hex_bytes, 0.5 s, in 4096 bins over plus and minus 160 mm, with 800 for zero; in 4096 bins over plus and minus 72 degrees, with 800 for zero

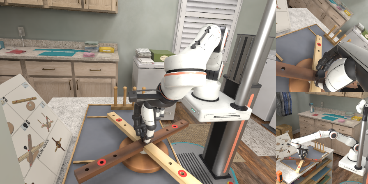R 43 349 464, 0 100 0, -34 0 94, 24, tips 22 43 176, 35 85 178, 9 91 179, -14 61 79, -31 59 72. Camera 448, 2 39 92, 100 -6 0

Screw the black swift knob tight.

8017FF800800800801B658007A18028038AF7FD7FD8837F18047EB8498037EC838
